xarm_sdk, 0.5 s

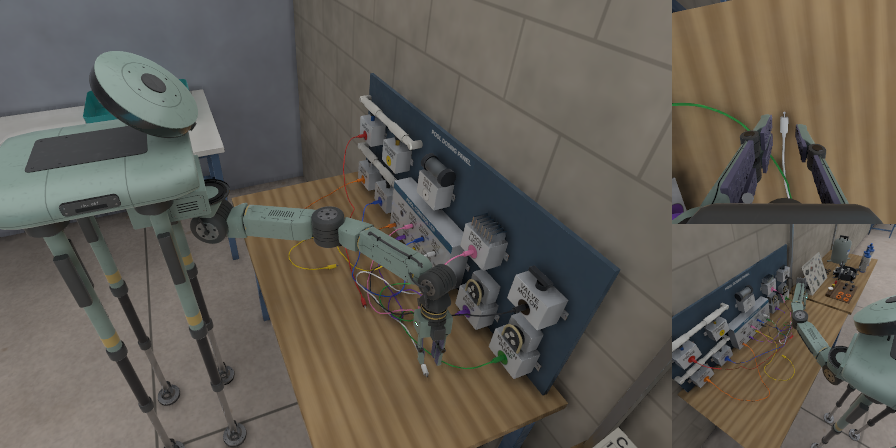R 686 -551 79, -3 -17 -99, -98 18 0, 30. Base. Camera 227 -1086 1072, 27 73 -63, 94 -35 0
arm.set_servo_cartesian([686.3, -550.7, 79.0, 179.8, -9.8, -100.2])
arm.set_gripper_position(210)
base.move(0.0, 0.0, 0.0)

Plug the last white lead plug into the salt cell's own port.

arm.set_servo_cartesian([689.5, -540.4, 64.9, 179.9, -10.1, -101.1])
base.move(0.2, 0.0, 0.0)
